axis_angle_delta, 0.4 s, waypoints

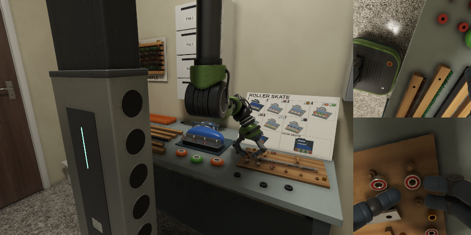R 389 -264 34, 0 0 -100, 7 100 0, 24, tips 0 -21 129, 12 20 131, -12 20 131. L 219 502 165, 0 0 -100, 97 24 0, 126, tips 0 75 145, 12 -74 147, -12 -74 147. Base. Camera -413 -450 426, 79 55 -26, 57 -82 -3

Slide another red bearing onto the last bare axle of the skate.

right position: 0.0 0.1 -2.5; rotation: -0.03 -0.01 1.00 3.2; gripper: 2.4; thumb: 0.0 0.1 0.1; index: 0.0 0.0 0.0; middle: 0.0 0.0 0.0
left position: 0.0 0.0 0.0; rotation: -0.48 -0.88 0.00 0.1
base: 0.0 0.0 0.0
